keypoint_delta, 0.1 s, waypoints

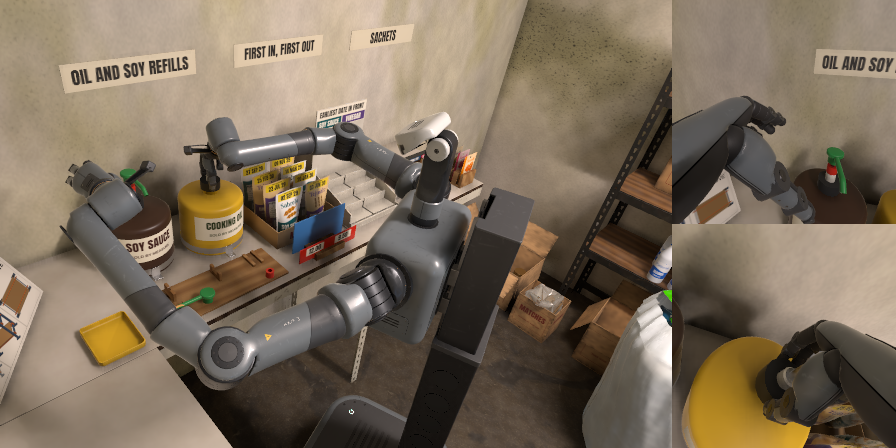R -286 747 1236, -1 100 -1, -39 1 92, 50, tips 17 13 124, 27 79 124, 6 79 124, -13 41 58. L -434 592 927, -3 65 76, 90 35 -26, 96, tips 17 13 122, 29 -106 123, 6 -107 125, -18 -107 121. Base. Camera 957, 6 57 82, 99 -11 0

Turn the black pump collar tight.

R501500500470500512530499492t502522497i499488499m500489498r500500501 L501500500 B500500500
